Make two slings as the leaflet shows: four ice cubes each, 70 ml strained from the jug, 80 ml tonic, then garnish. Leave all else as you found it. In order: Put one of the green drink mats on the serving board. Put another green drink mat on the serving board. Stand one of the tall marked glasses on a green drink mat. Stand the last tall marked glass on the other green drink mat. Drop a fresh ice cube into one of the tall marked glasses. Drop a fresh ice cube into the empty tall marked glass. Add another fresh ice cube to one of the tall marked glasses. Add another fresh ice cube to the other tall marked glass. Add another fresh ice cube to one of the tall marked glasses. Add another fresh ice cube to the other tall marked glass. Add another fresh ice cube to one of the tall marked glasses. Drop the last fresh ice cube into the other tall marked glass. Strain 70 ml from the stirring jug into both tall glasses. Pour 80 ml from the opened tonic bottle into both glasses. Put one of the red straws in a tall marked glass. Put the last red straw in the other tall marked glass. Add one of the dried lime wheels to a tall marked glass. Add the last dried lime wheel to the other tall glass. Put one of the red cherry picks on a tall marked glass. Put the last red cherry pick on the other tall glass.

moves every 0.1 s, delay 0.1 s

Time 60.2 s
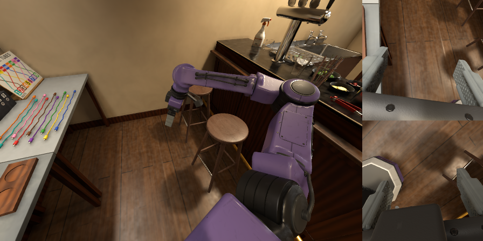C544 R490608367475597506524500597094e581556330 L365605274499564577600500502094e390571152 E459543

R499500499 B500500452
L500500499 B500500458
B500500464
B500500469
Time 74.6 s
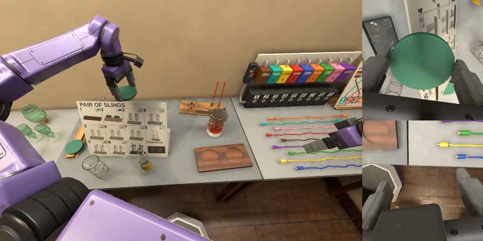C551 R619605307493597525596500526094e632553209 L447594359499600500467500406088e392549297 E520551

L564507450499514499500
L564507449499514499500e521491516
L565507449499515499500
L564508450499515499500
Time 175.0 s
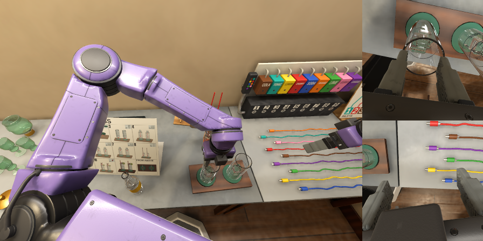C551 R619605307493597525596500526094e632553209 L532628301500600500599500511042e455542319 E520551

L478449536500486500500
L470451542500484501500
L463457545500483501500
L454469544500482501500
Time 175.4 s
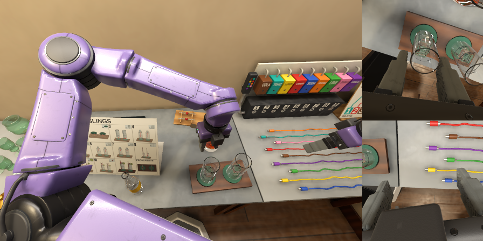C551 R619605307493597525596500526094e632553209 L524610313500600500596500527042e440535316 E520551

L446480543500482500500
L439491541500482501500
L434497541500482501500
L431501540500481501500
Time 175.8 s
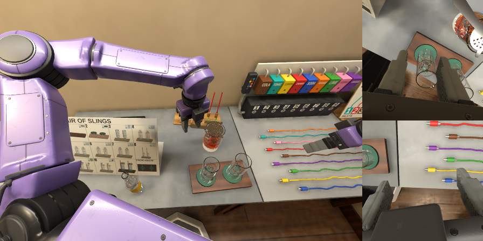C551 R619605307493597525596500526094e632553209 L508603326501600500590499545042e426535313 E520551

L431503540500482501500
L431503539500482501500
L431503540500482501500
L430503540500482501500
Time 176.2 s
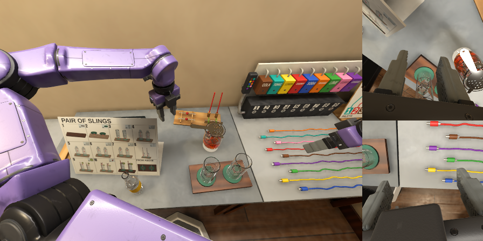C551 R619605307493597525596500526094e632553209 L485604340501600500578499563042e408540307 E520551

L430503540500482501500
L430503540500482501500
L431503540500482501500
L431504539500481502500
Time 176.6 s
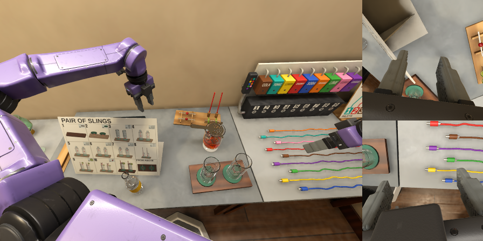C551 R619605307493597525596500526094e632553209 L462604353501600500563499578042e396546300 E520551

L431506538500481502500
L434513535500482502500
L437523530501482501500
L443537523501482501500
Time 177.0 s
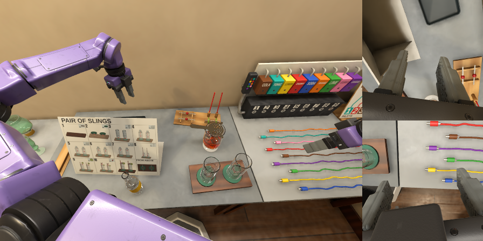C551 R619605307493597525596500526094e632553209 L436607367501600499542500591042e391552296 E520551

L448549517501482501500
L452558512500482501500
L454564509500482501500
L455566507500481501500
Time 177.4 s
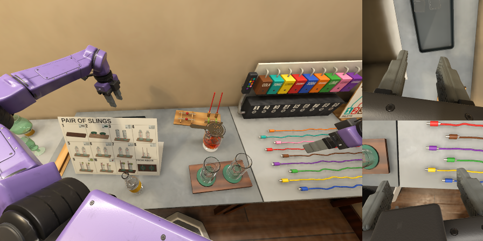C551 R619605307493597525596500526094e632553209 L421620373501600500525500597042e389557296 E520551

L455567507501482501500
L456564507501482501500
L459560506501484501500
L468548505501487501500
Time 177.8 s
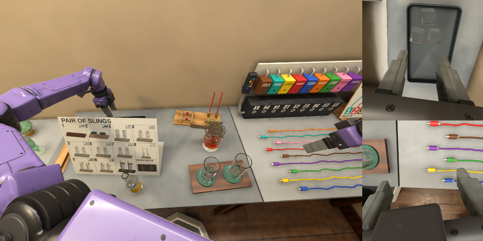C551 R619605307493597525596500526094e632553209 L406643375501600499504501600042e389563297 E520551

L477534504501491501500
L487518502
L494508501
L498502500500499500500
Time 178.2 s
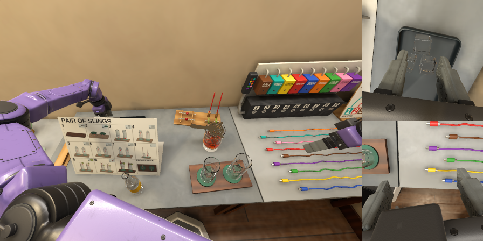C551 R619605307493597525596500526094e632553209 L397656377500600500491500600042e391566300 E520551

hold
hold
hold
L501505500
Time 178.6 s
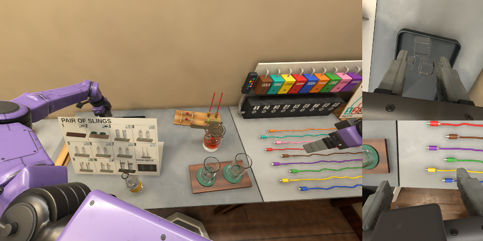C551 R619605307493597525596500526094e632553209 L396656377500600500490500600042e391567301 E520551

L501510500500499500500
L501520500501497500500
L501528500501496500500
L501531500500496500500
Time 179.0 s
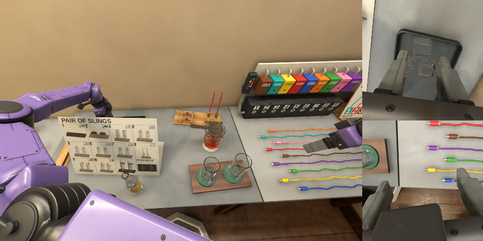C551 R619605307493597525596500526094e632553210 L397659377500600500489500599042e392567302 E520551

L500529500
L500520501
L500513500
hold
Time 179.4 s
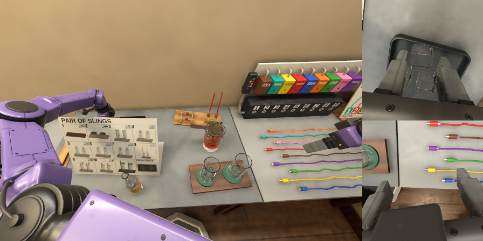C551 R619605307493597525596500526094e632553209 L397669377500600500486501599042e395571305 E520551

hold
hold
L500500500500500500460
L500500500500500500460
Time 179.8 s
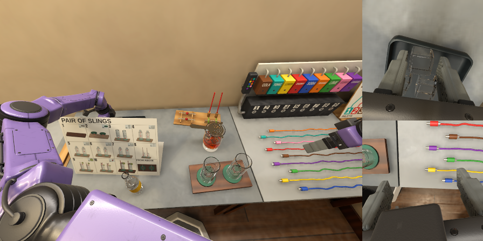C551 R619605307493597525596500526094e632553209 L397671377500600500486500599042e396572306 E520551

L500500500500500500463
hold
hold
hold
